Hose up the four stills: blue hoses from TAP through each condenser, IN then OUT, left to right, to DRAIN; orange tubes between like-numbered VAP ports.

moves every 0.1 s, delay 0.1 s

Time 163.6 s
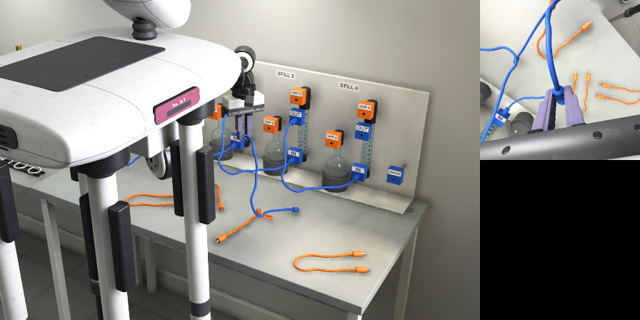C526 R506674654503600497409501459014e415635656

R507451498497504499500e508462492
R509451497498505500500e513465494
R510453497500506500500e518473498
R510459497501506500500e518480500
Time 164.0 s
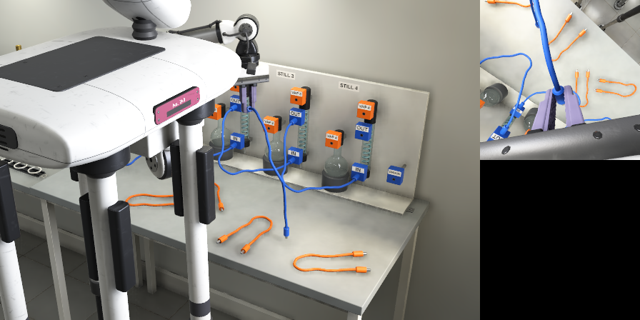C526 R509652652504600493406502466014e420622654

R508467497501505500500e515483499
R505482498501503500500
hold
R500500501
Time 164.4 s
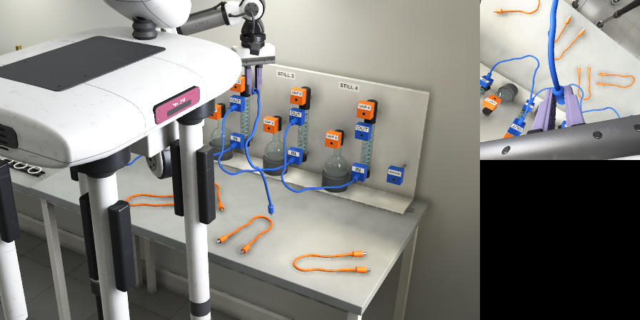C526 R512640651503600495404502472014e426614653

hold
R500500500
hold
hold
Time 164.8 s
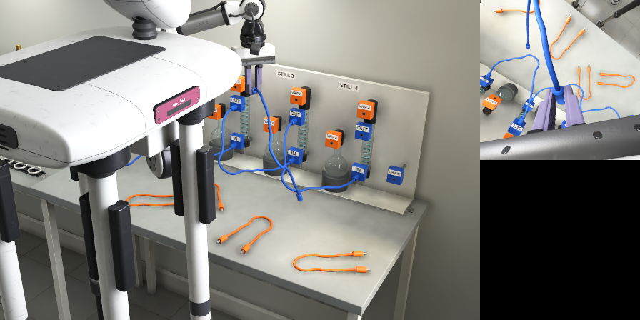C526 R512640651504600495404502472014e426614653

hold
hold
hold
hold
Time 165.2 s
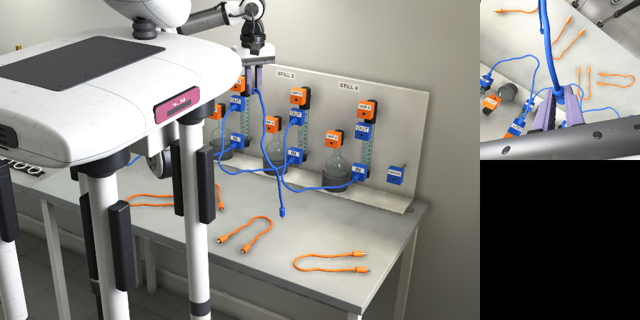C526 R512641651504600495404502472014e426614653

hold
hold
hold
hold
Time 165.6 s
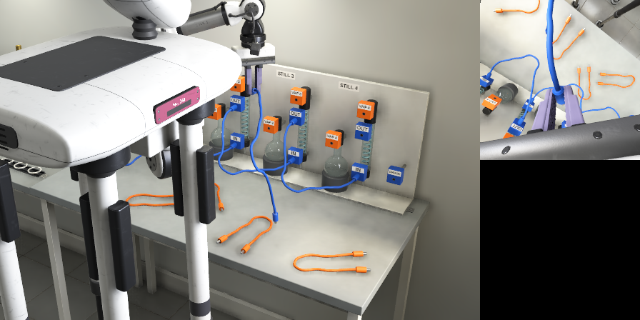C526 R512641651504600495404502472014e426614653

hold
hold
hold
hold
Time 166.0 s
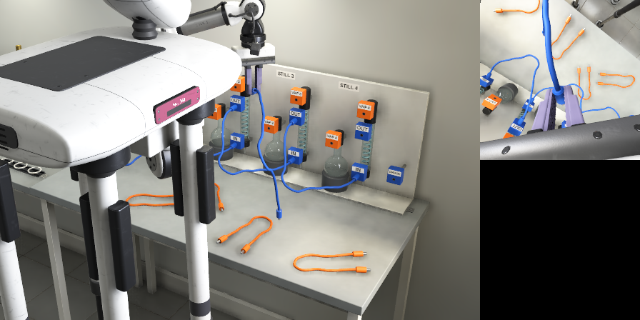C526 R512641651504600495404502472014e426614653

hold
hold
hold
hold
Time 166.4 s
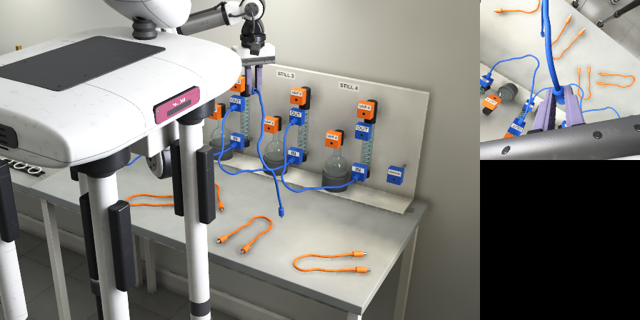C526 R512641651504600495404502472014e426614653

hold
hold
hold
hold
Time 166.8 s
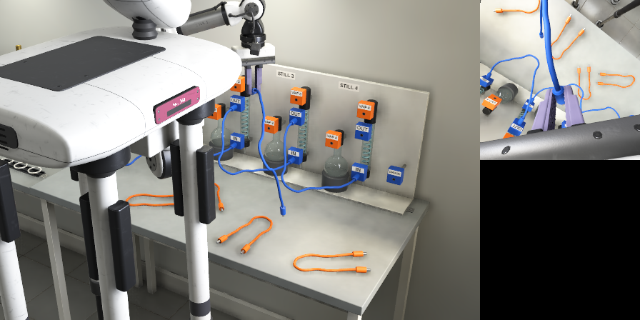C526 R512641651504600495404502472014e426614653

hold
hold
hold
hold
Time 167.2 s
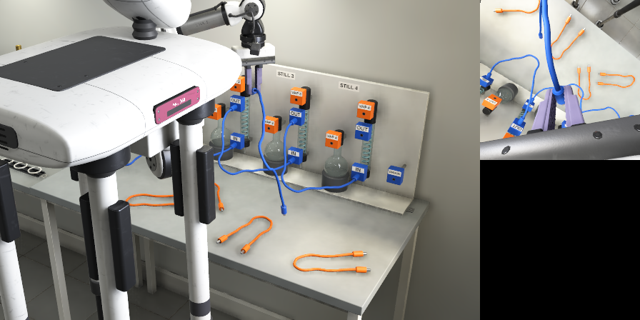C526 R512641651504600495404502472014e426614653

hold
hold
hold
hold
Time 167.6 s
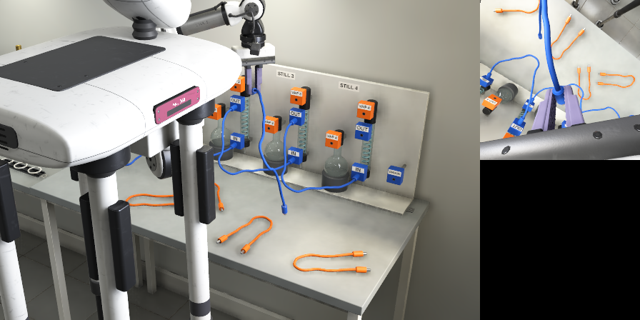C526 R512641651504600495404502472014e426614653

hold
hold
hold
R508500497503503502500
R517500494507506504500
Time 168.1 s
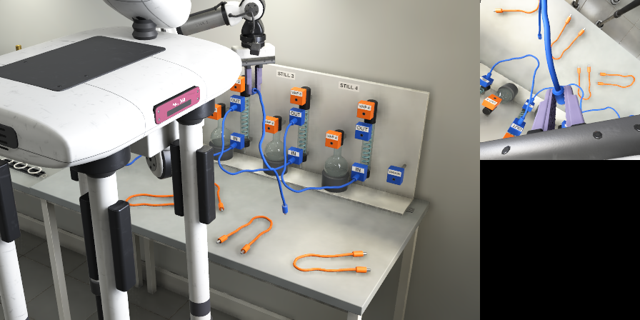C526 R512641651504600495404502472014e426614653

R526499491511510504500
R533498488511513504500
R540497486509516504500
R545497484506517503500e556497510
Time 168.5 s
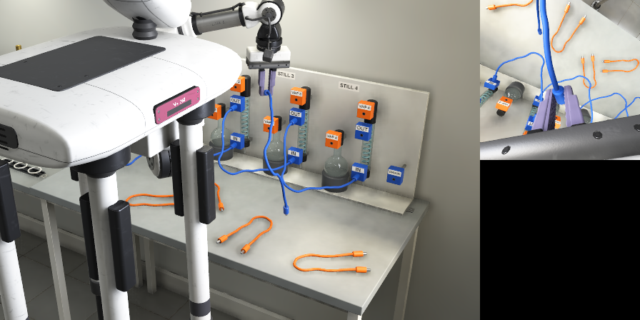C526 R522640648497600508401499485014e438608654

R548496483504518503500e558503509
R548496483502518503500e557499502
R548495483502518503500e553495495
R548495483503519502500e551495491
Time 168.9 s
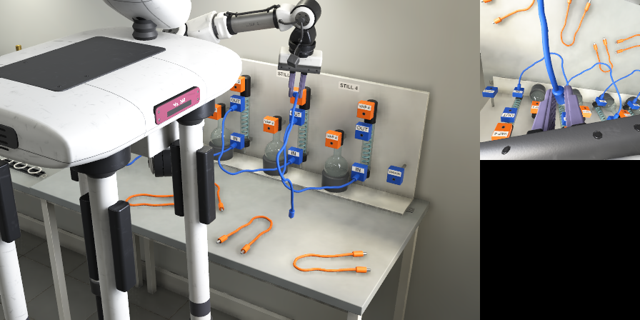C526 R543639641495599516401493512014e463606657

R548495483503519502500e550496488
R548496484503518502500e549498486
R544499488503516503500e544499485
R537502493504513504500
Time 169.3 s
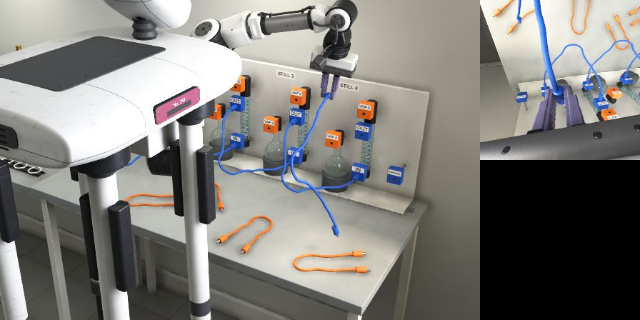C526 R564637634496598522408488538014e485604652

R525505501504508503500
R513507506503503503500
R506508508502500503500
R504507508503499502500
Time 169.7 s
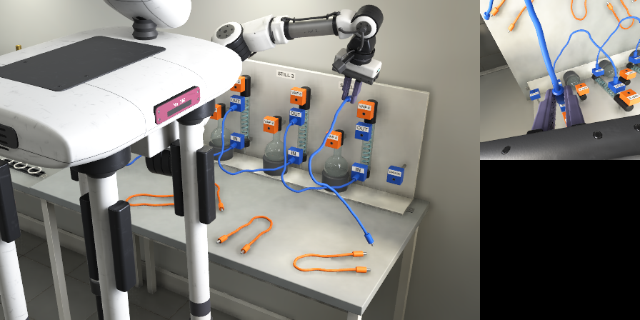C526 R575639633494596527415480549014e497605648

R504506507503500502500
R503506506502500503500
R503506506502500503500
R504506507502500503500
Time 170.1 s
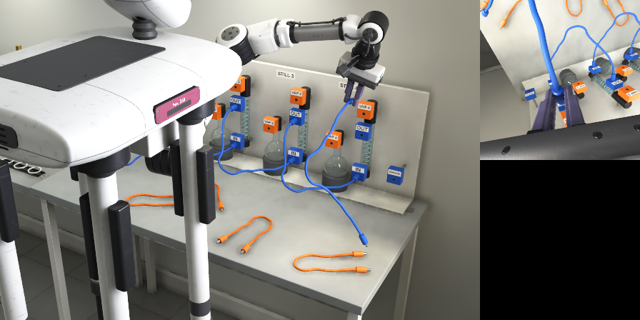C526 R577642636490594531415475547014e500606647

R504506507502499502500
R504507507502499502500
R505509509503500503500
R507514511504501504500
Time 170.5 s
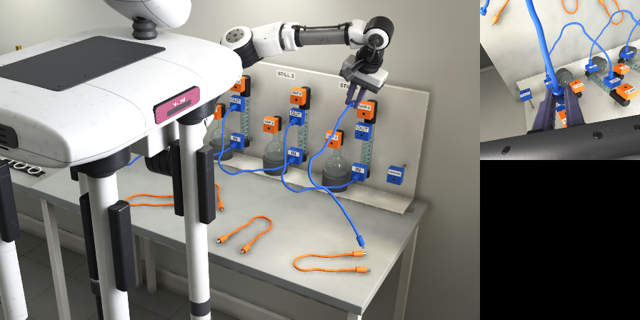C526 R579644639486593534416471546014e503608646

R510525515507502504500e510507498
R512535519509504503500e509510500
R512541520510506502500e509514503
R512543520510506502500e509517504
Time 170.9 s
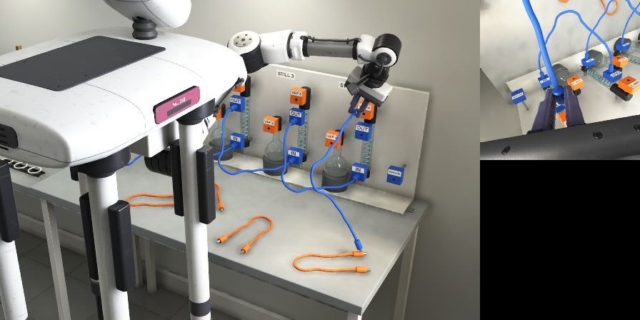C526 R583655646482588543419461545014e507611646

R513542521510506501500e509517503
R512540522509505501500e509518503
R510535525506504501500e506517504
R508530527504502500500e503515505
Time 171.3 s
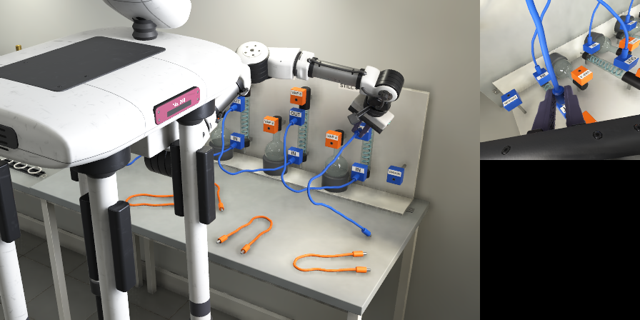C526 R588673655484580557424453545014e511619647

R506523525
R504516521
R502508512500501500500
hold
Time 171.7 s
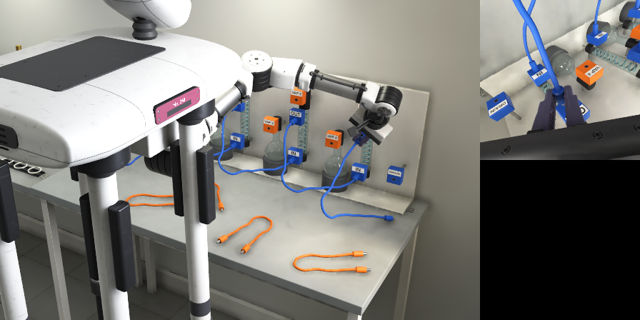C526 R591684666484578560425451544014e513625649

hold
hold
R500500500
R500500502
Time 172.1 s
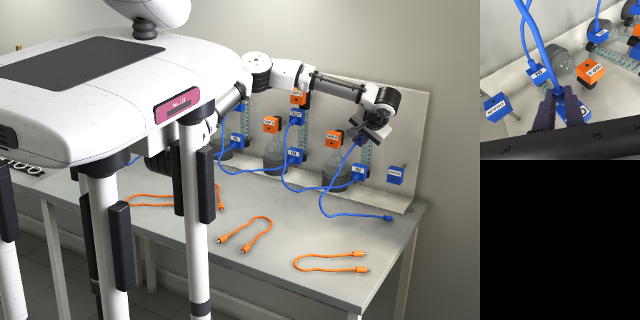C526 R591684667485578561425451545014e512625649

R500500506
R500500509499500500500
R500500509
R501500507
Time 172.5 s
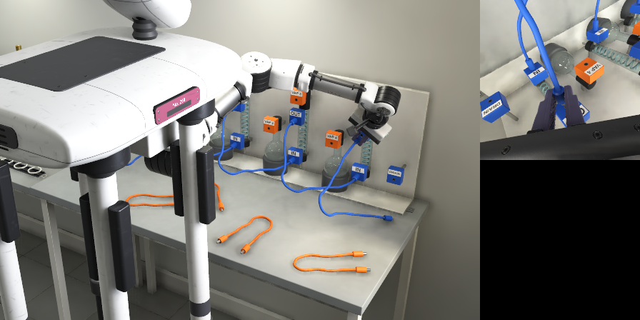C526 R591684669485578560425451545014e512626650

R502500505
R503500504
R503500504
R503500505
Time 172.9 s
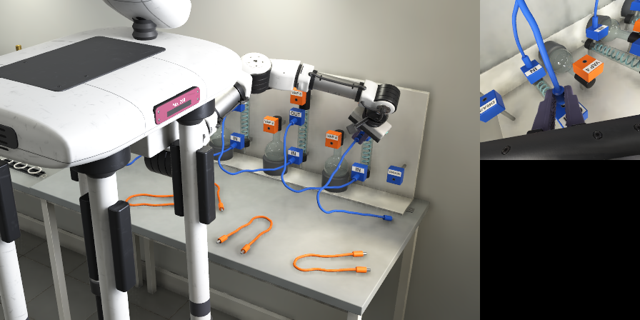C526 R591684672485579560425451545014e512626650

R504500507
R504501507
hold
hold
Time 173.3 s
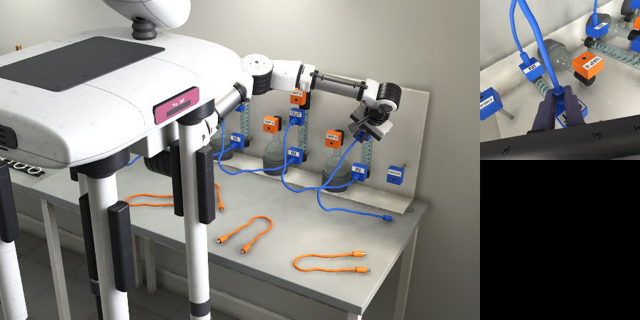C526 R592684673484579560425451545014e513627650

hold
R503501506
R505501508501500500500
R506501511503500503500
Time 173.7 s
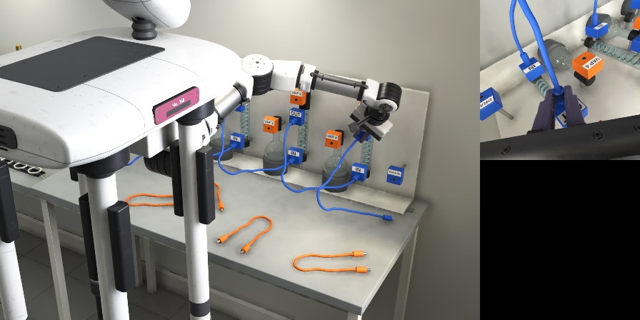C526 R592684674484579559426451545014e513627649

R508501513504501503500
R507501511500501496500e498498501
R507501511496501489500e486495509
R506501511498502493500
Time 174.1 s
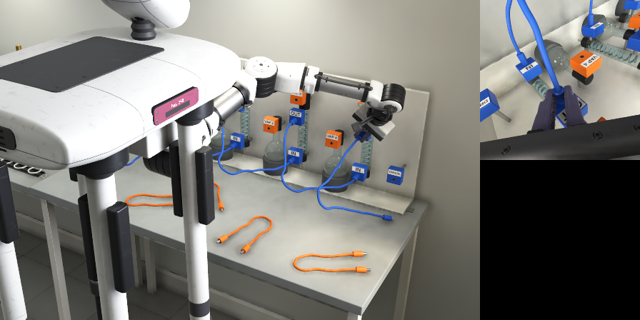C526 R593684675482578560426449544014e515628648

R506501511503502500500
R506501511504501502500
hold
hold
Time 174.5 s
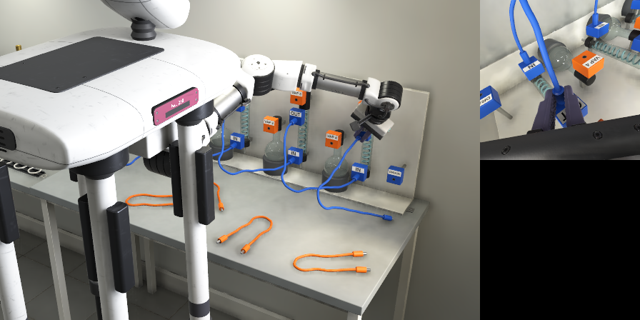C526 R593684675483579558425451545014e514627649

R507501513506502505500
R508501514509502509500
R508501514504501501500
R509501514497502489500
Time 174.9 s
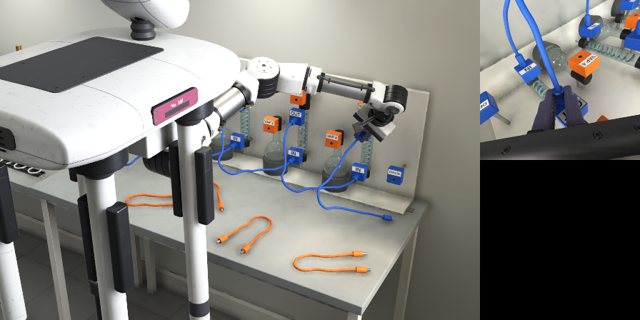C526 R593684675476575562430442542014e519629645

R509502514493502482500
R509501514494502483500e475495517
R508501514501502494500e494496504
R508501515507502505500e512501492
